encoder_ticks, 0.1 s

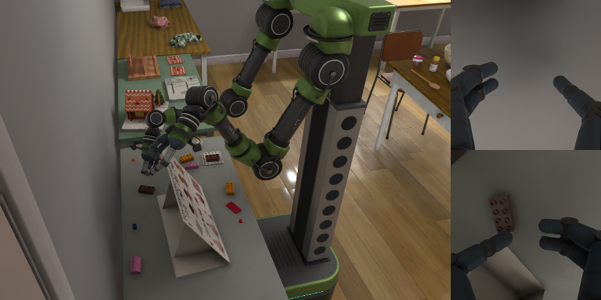R joints -7 20 74 36 -69 115, 639 -94 811, 9 2 -100, -43 -90 -6, 29, tips 0 -24 130, 12 23 130, -12 23 130. L joints 0 20 129 -40 -97 -102, 617 291 1159, 71 0 -71, 6 100 6, 70, tips 0 44 145, 12 -43 146, -12 -43 146. Torso joints 639. Base. Camera 616 1192 1843, -19 -79 -59, -97 23 0
1973,2280,2890,2459,1259,3357,29,0,-24,130,12,23,130,-12,23,130,2047,2270,3517,1588,942,883,70,0,44,145,12,-43,146,-12,-43,146,639,0,0,2048

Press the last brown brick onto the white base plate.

1939,2373,2732,2454,1281,3362,30,0,-24,130,12,23,130,-12,23,130,2047,2270,3519,1589,941,882,71,0,45,145,12,-43,146,-12,-43,146,639,0,0,2048
